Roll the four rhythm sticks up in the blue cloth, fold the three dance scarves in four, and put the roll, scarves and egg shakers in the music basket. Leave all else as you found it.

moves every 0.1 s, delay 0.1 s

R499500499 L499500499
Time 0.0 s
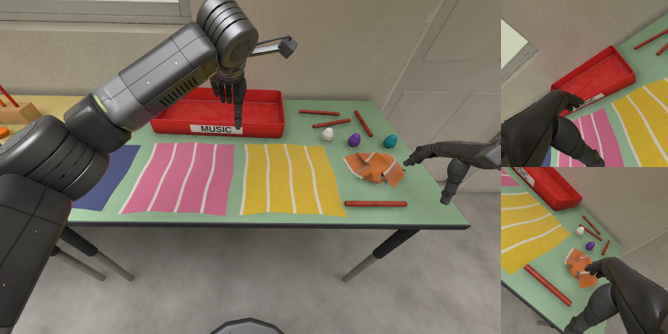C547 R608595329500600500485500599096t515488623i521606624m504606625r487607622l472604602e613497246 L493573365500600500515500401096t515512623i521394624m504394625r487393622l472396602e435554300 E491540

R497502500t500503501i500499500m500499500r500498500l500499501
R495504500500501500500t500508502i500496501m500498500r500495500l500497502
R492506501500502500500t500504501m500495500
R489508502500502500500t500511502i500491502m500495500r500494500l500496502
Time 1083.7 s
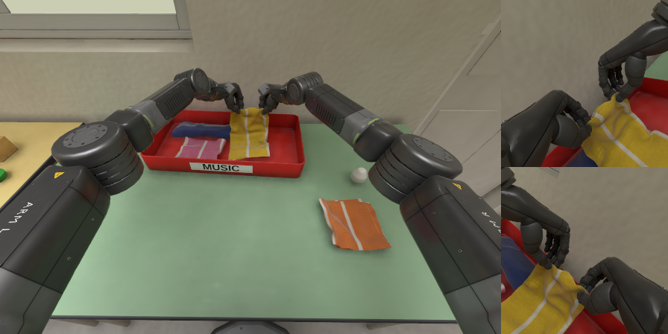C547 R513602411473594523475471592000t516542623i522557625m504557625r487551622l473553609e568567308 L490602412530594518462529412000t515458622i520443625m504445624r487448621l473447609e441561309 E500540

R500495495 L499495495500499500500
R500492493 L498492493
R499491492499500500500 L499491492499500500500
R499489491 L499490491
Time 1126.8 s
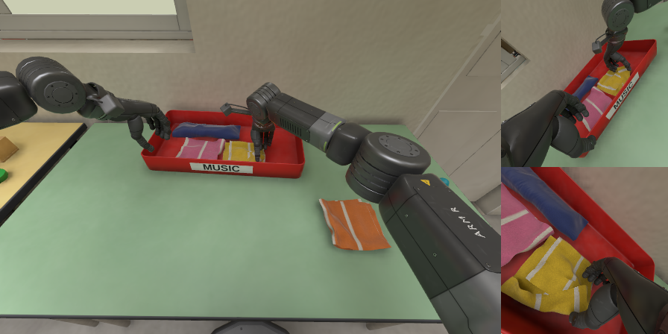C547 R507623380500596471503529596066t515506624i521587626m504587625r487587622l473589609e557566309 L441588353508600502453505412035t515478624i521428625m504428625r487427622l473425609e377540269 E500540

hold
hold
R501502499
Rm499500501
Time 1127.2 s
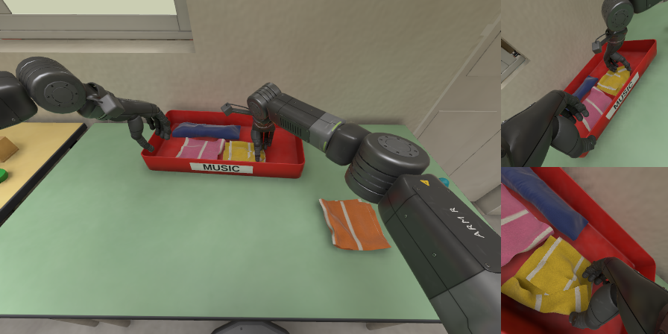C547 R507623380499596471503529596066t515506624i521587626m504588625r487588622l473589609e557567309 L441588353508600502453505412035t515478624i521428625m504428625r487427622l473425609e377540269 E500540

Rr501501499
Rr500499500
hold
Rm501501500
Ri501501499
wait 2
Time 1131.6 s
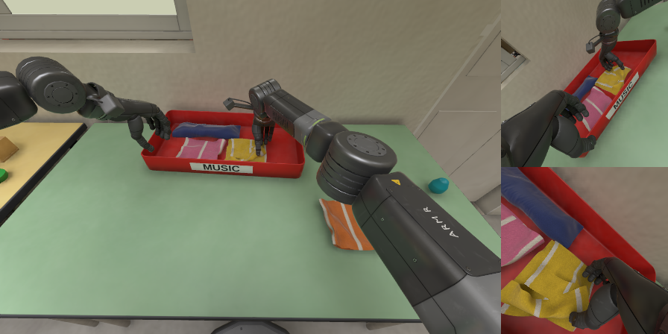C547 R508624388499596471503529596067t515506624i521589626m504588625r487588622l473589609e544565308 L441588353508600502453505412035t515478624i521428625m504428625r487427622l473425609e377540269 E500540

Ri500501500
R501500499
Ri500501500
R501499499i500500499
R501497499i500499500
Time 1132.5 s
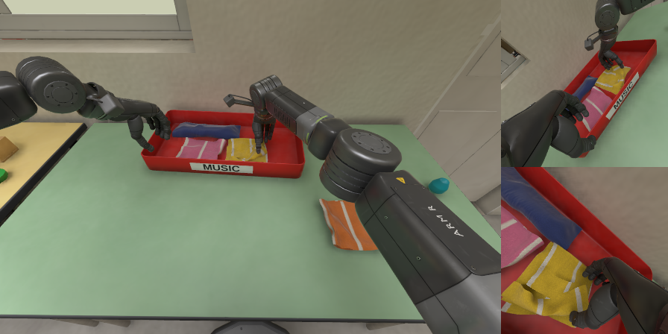C547 R508621388499596472503528596065t515510624i521588625m504590625r487586622l473585610e546564309 L441588353508600502453505412035t515478624i521428625m504428625r487427622l473425609e377540269 E500540

R500490501508500500500t500504500i500495500m500491500r500495500l499501499
R501491502508500500500m500490500l499502499
R500492504508500500500t500504500i500491500m500489500r500495500l499497498
R500494504507500500500t500504500i500495500m500495500r500495500l499497498
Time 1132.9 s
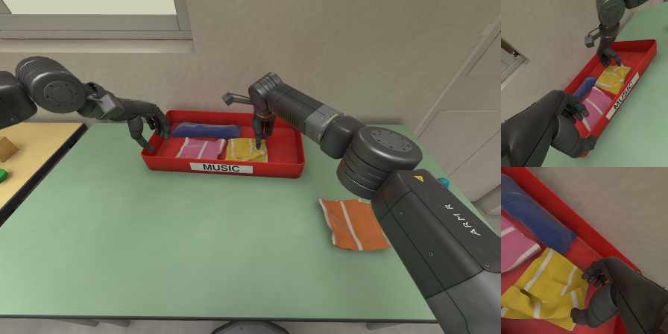C547 R507617389499598483503518598053t515513624i521582626m504580626r487581622l473583611e554564309 L441587353508600502453505412035t515478624i521428625m504428625r487427622l473425609e377540269 E500540

R500497503506500500500t500504500i500491500m500495500r500495500l499504499
R500498503505500500500t500504500i500495500m500495500r500495500l500511499
R500499502505500500500t500508500i500495500m500495500r500495500
R501499502504500500500t500504500i500494500m500495500r500495500
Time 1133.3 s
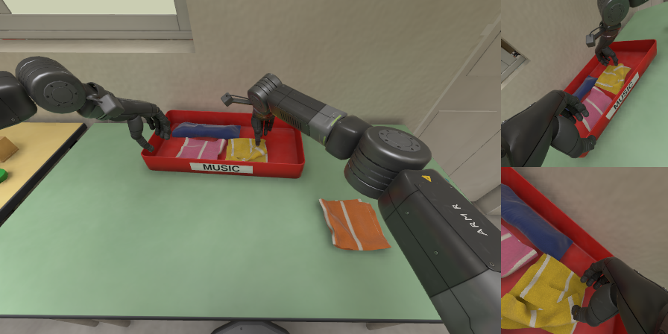C547 R507616391499599489503511599042t515517624i521575626m504575625r487576622l472589609e556564309 L441588353508600502453505412035t515478624i521428625m504428625r487427622l473425609e377540269 E500540

R500500502503500500500t500504500i500494500m500495500r500495500
R500500502503500500500t500503500i500494500m500495500r500495500
Rt500503500r500496500
Rt500504500
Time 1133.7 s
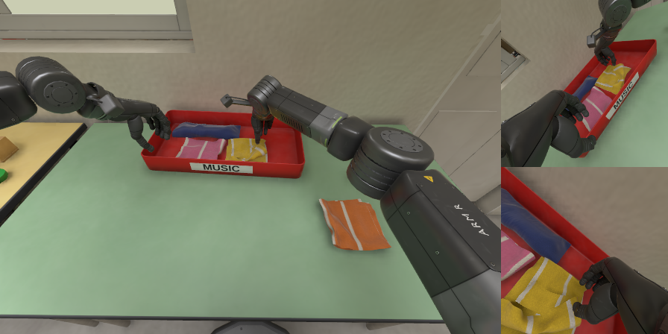C547 R507616392499600494503506600030t515523624i521568626m504568625r487569622l473589609e558564309 L441588353508600502453505412035t515478624i521428625m504428625r487427622l473425609e377540269 E500540

Rt500500499
Rt500504499i500497499m500498499
Rt500501500i500501500m500499500l500499500
Ri500499500l500494500
Rt500506499i500497499m500499499l500489500
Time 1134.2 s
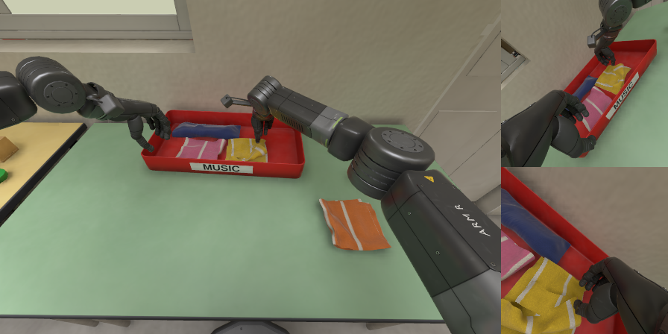C547 R507616392499600494504506600025t515526624i521566625m504567625r488568622l473587610e558564309 L441588353508600502453505412035t515478624i521428625m504428625r487427622l473425609e377540269 E500540

Rt501512497i500493498m500497499l499485499
Rt500500501i500502500m500501500l499490500
Rl500493500
Rt499493502
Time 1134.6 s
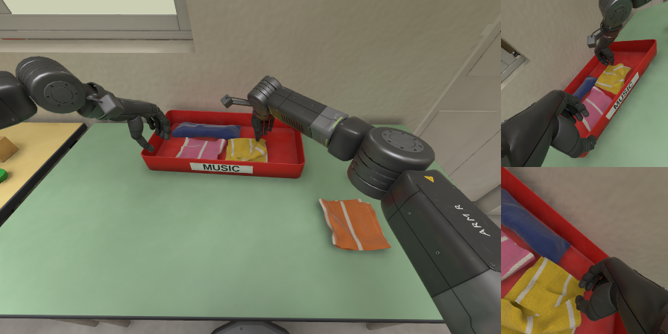C547 R507616392499600494504506600018t516531623i521564624m504566625r487568622l472573610e558564309 L441588353508600502453505412035t515478624i521428625m504428625r487427622l473425609e377540269 E500540

Ri500501500l500497499
R500503499501497500500
R499506498501492500500t500501500i500499500m500499500r500499500
R499509498501487500500t500501500
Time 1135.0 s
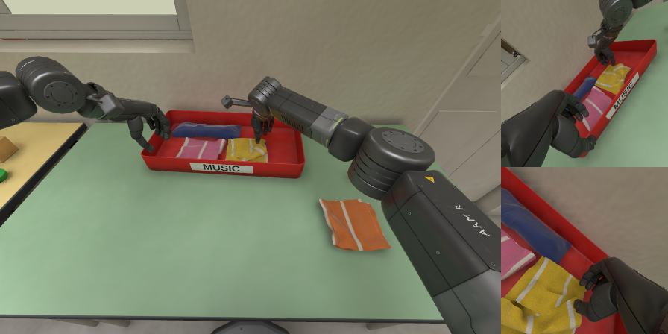C547 R507617392500600495499505600025t515527625i521567625m504567625r487568622l472569609e559565309 L441588353508600502453505412035t515478624i521428625m504428625r487427622l473425609e377540269 E500540

R499510498501485500500l500499500
R500511498501487500500t500504499r500499500
R500510498501491500500t500501500
R500509499500495500500
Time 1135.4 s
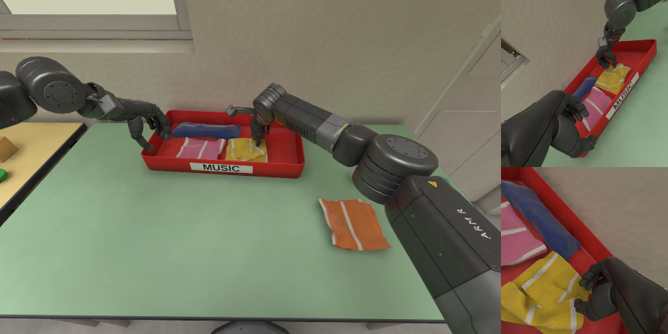C547 R506620392501600496482504598022t515529624i521566625m504566625r488567622l472568609e561567309 L441588353508600502453505412035t515478624i521428625m504428625r487427622l473425609e377540269 E500540

R500508499
R501507499t500499500
R501506499
R501505499
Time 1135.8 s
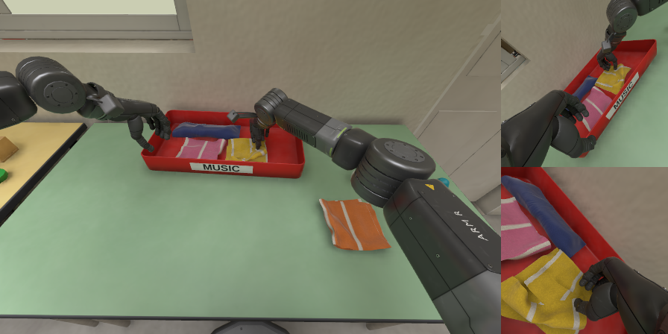C547 R506624392501600495480505598023t515528624i521566625m504566625r488566622l472568609e561569309 L441588353508600502453505412035t515478624i521428625m504428625r487427622l473425609e377540269 E500540

hold
R500502499
hold
hold
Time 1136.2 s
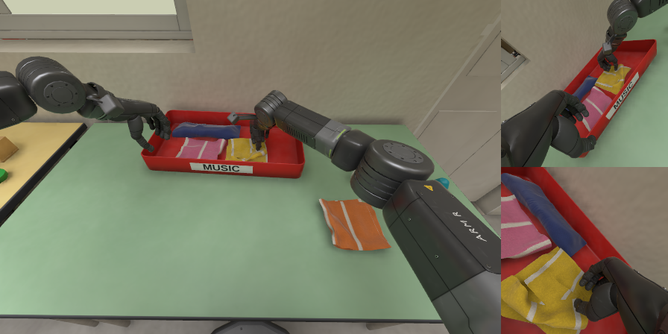C547 R506624392501600496480505598023t515528624i521566625m504566625r488566622l472568609e561570309 L441588353508600502453505412035t515478624i521428625m504428625r487427622l473425609e377540269 E500540

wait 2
R501501499
R501502499
R501503499
R501503500e501497499
R501503499
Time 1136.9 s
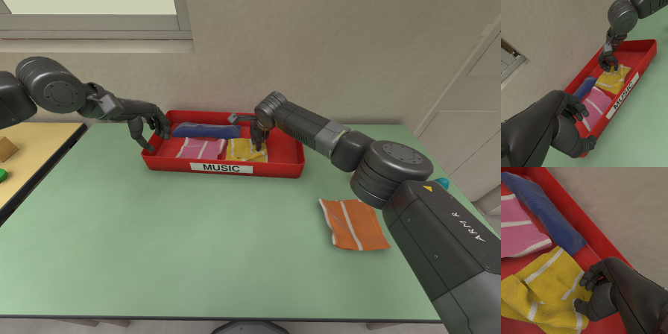C547 R506625392501600496480505598023t515528624i521566625m504566625r488566622l472568609e561570308 L441588353508600502453505412035t515478624i521428625m504428625r487427622l473425609e377540269 E500540

R501502499
R501502499
hold
hold
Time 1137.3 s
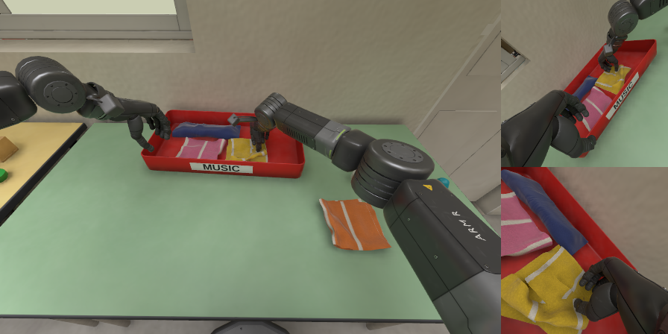C547 R507626392501600496480505598023t515528624i521566625m504566625r488566622l472568609e561570309 L441587353508600502453505412035t515478624i521428625m504428625r487427622l473425609e377540269 E500540

hold
hold
R500501499m500499500
R500502499
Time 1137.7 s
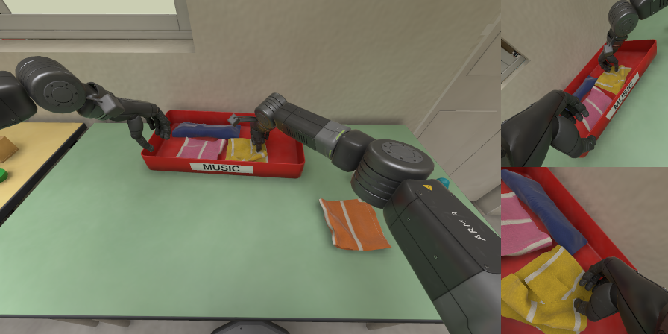C547 R507626392501600496480505598023t515528624i521566625m504566625r488566622l472568609e561570309 L441588353508600502453505412035t515478624i521428625m504428625r487427622l473425609e377540269 E500540

hold
R501502499
Rm499501501
R501503499
Ri500499501
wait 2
Ri501500500m500501500
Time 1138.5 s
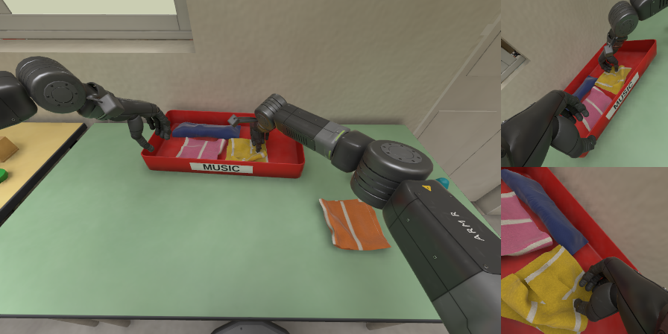C547 R506626392501600496480504598022t515528624i521565626m503565625r488566622l472568609e561570309 L441588353508600502453505412035t515478624i521428625m504428625r487427622l473425609e377540269 E500540

R501503499500499500500
Rm501501500
Ri500501500m501502501
R501503498t500497500i500504500m501505501r500503500l500503500
R501503497i500505500
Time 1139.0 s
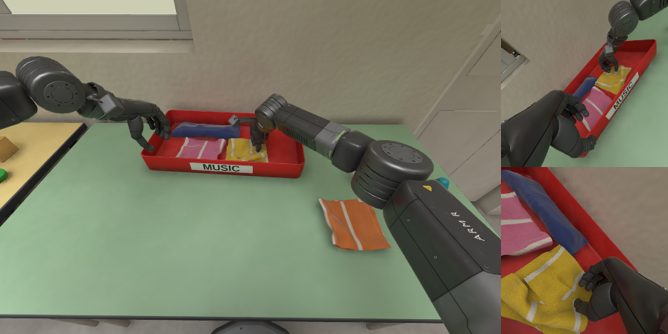C547 R507627392501600496479504598022t515528624i521565625m504565625r488566622l472568609e561570309 L441588353508600502453505412035t515478624i521428625m504428625r487427622l473425609e377540269 E500540

R501503496499500500500t500494500i500507500m500507500r500505500l500504500
R501503495t500494500i500507500m500508500r500505500l500503500
R501503495499500500500t500493500i500508500m500509500r500505500l500504500
R501503496498500500500t500493500i500508500m500508501r500505500l500504500
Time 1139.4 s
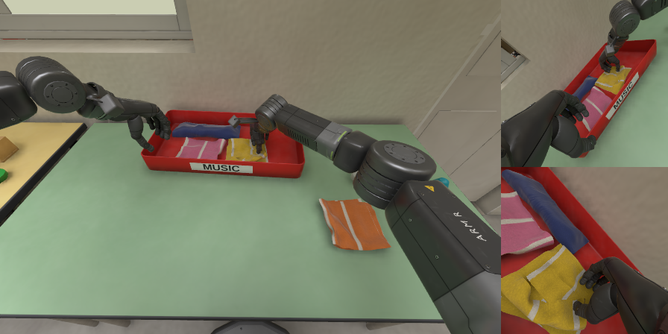C547 R507627391501600496479504598033t515522624i521570625m504571625r487571622l472573609e562570309 L441587353508600502453505412035t515478624i521428625m504428625r487427622l473425609e377540269 E500540

R501504496t500494500i500510500m500509501r500506500l501505500
R501503496t500497500i500509500m499509501r500506500
R501504496i500507500r500505500l500503500
Rt500501500
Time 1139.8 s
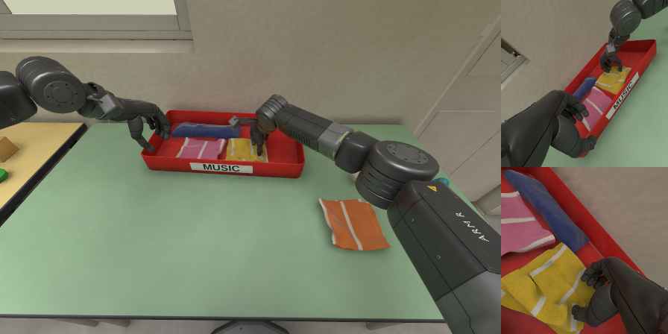C547 R507627390501600495479505598046t515517624i521579625m504577625r487577621l473578609e563570309 L441587353508600502453505412035t515478624i521428625m504428625r487427622l473425609e377540269 E500540

Rt500504500i500500501m500502501r500496500l500497500
Rt501509499i500496500m500498500r500495500
Rt501514498i500493500m500497500
Rt501513498i500493500m500496500r500497500
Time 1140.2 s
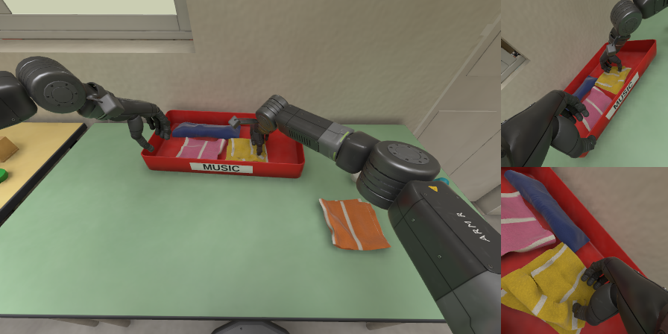C547 R507627390501600495479505598037t516524623i521577625m504576625r487575621l473575609e563570308 L441588353508600502453505412035t515478624i521428625m504428625r487427622l473425609e377540269 E500540

Rt500507499m500498500
R502504496t500497500i500498500m500501500r500501500l500502500
R502504495500500499500t499488502i500502500m500503501r500504500l500504500
R503504494t499482502i500507500m500507501r500509500l500508500
